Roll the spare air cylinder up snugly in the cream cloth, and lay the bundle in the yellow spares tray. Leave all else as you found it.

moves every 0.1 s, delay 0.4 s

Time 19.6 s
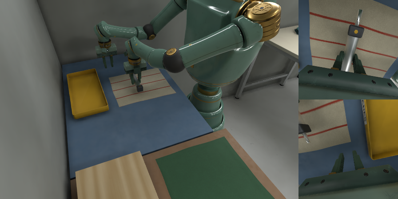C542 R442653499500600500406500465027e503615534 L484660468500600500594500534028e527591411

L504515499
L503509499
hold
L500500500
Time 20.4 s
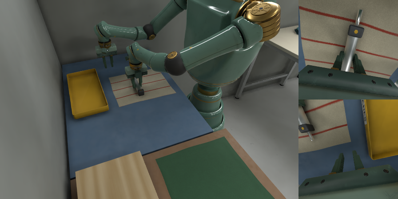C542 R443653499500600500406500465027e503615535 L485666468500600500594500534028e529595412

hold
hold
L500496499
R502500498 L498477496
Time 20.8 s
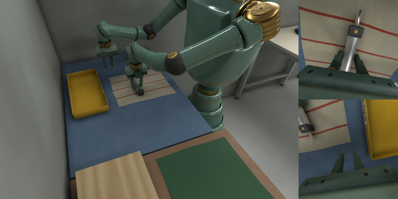C542 R443653499500600500406500465027e503615535 L486666468500600500594500534047e529595412

R503501495 L495460491500500500492
R503502494 L487470474
R503502494 L478491458500500500488
R503502495 L474504450
R504502494 L474506450499500499496
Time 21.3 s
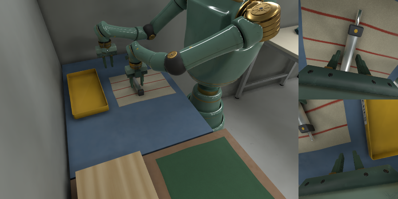C542 R443653499500600500406500465027e503616534 L485660467500600500594500534047e527591408

R507505488 L478505456
R510507482 L482504464
R510507482 L487503474500500501500
R507505486 L492501484
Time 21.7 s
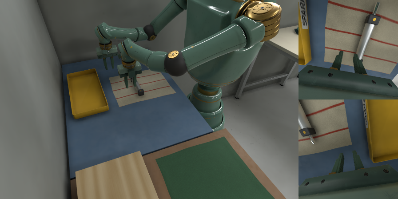C542 R444655496500600500406500465027e504616533 L474657447501600500594499534028e528589400

R504503493 L497500494
L499500499500500500497
R501499500 L500500500500500500497
hold
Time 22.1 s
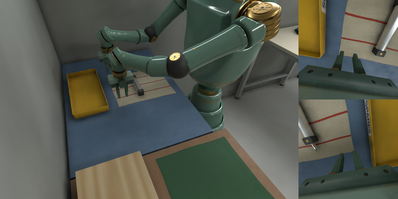C542 R448658489500600500406500465027e506618530 L468658435500600500594499534028e528589398

L501499500
hold
hold
hold
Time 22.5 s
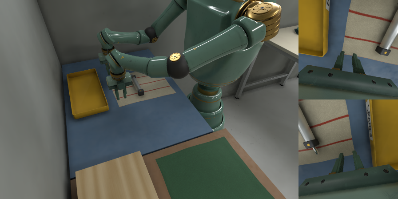C542 R448658488500600499406500465027e506618529 L468658435500600500594500534025e528589398

R499507502 L500507500
R497520504 L500520499
R497526504 L500526499
R498521503 L500521500
R499513502 L500513500
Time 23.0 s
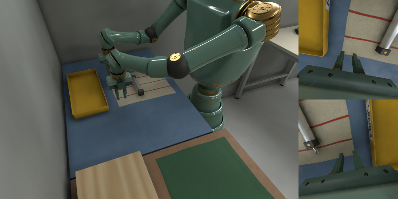C542 R448658488500600499406500465027e506618529 L468658435500600500594500534025e529589399

R500506501 L500507500
R500504501 L502506500
R501505501500500500497 L502504500
R502504501500500500492 L503504500500500500495
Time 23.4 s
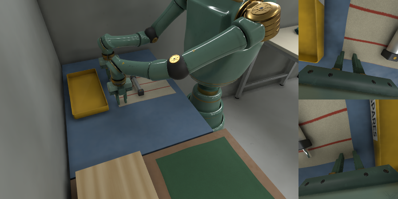C542 R447668490500600500406500465027e506618530 L467667435500600500594500534024e529593403

R503504502 L504504501
R504504502500500499494 L505504501500500500492
R504503502 L505504501
R504503502500500500495 L504503501500500499496
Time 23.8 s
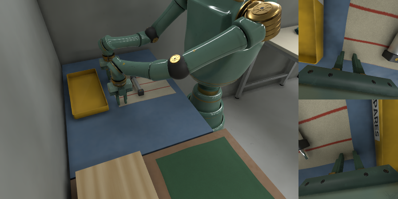C542 R447668490500600500406500465020e507618530 L468667435500600500594500534025e530593402

R504503502 L504503501
R504503502500501500495 L504503501500499500495
L504504500
R503504501500500499500 L503504500
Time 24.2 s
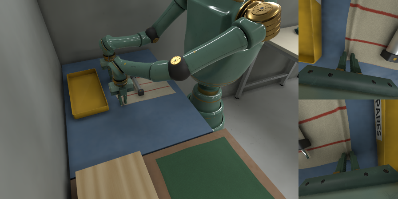C542 R448668491500600500406500465007e508619531 L469667435499600500594500534007e530593401

hold
hold
hold
R510490505500500502500 L510490503499501501500
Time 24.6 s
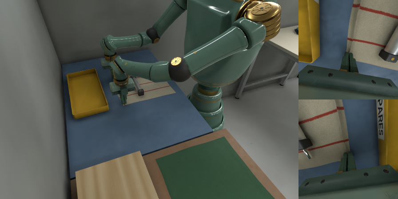C542 R449668491499600500406499466002e508620532 L470667436499600500594501535002e530594400

R519477510499500504500 L520477506497501504500
R523469511498500506500 L525469507497500506500
R525470512498500507500 L527470508497500506500
R527475512498500507500 L528474509497500507500
R529479513497501508500e524508524 L530478510496500508500
